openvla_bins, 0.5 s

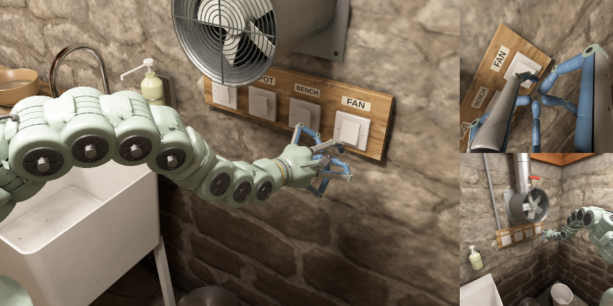R 254 -4 1039, 75 -21 62, -33 70 64, 9, tips 0 0 192, 15 -5 133, 9 13 133, -9 13 133, -15 -5 133. Camera 1697, -3 -83 -56

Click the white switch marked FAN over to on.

131 125 134 130 129 125 12 128 128 128 128 128 128 128 128 128 128 128 128 128 128 128
